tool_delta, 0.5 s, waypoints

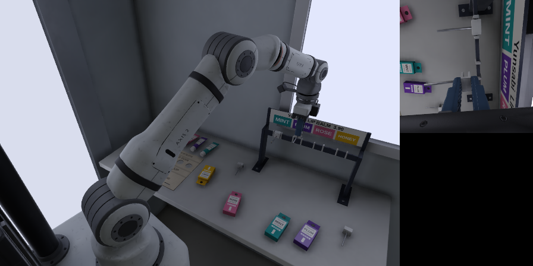R 335 524 754, -1 100 -1, 55 2 84, 14. Base. Camera 1594, -2 57 82, 100 4 0

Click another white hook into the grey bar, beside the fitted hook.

R503523511500499500486 B500500500
